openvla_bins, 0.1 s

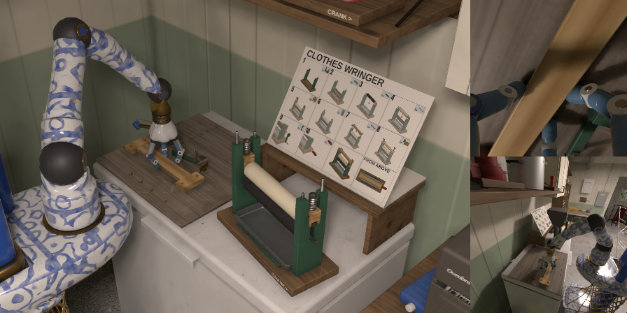R -223 11 1939, 1 83 56, 75 -38 55, 45, tips 0 -36 147, 24 15 145, -24 15 145. Base. Camera 1121, -1 -83 -56

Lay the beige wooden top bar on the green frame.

129 120 117 128 128 128 54 128 128 128 128 128 128 128 128 128 128 128 128
